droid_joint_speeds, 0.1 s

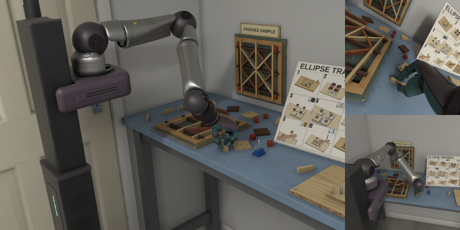R joints 6 90 -52 111 -41 -82 57, 387 -258 906, 8 14 -99, 99 -16 6, 11, tips 15 34 125, 23 60 126, 7 59 126, -10 40 66, -21 39 60. Torso joints 887. Base. Camera -475 -1225 1508, 53 78 -35, 81 -59 -8

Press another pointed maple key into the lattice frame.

[0.00, 0.00, 0.00, 0.00, 0.00, 0.00, 0.00, 1.00, 0.000, 0.019, 0.000, -0.003, -0.019, 0.000, 0.000, -0.024, 0.000, 0.000, 0.000, 0.000, 0.000, 0.000, 0.000, 0.000, 0.000, 0.000, 0.00]
